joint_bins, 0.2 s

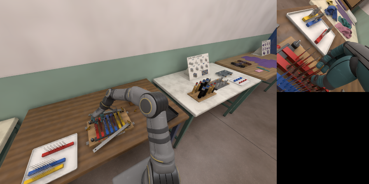R joints 23 34 40 93 25 55 -95, 479 181 95, 0 9 -100, -1 100 9, 16, tips 13 25 105, 18 54 105, 3 54 105. Torso joints 507. Base. Head -26 38. Camera 16 120 652, 70 -35 -62, -45 -90 0

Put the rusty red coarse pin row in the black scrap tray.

128 128 128 128 128 128 128 18 128 131 128 128 126 128 128 126 128 128 128 128 128 128 128
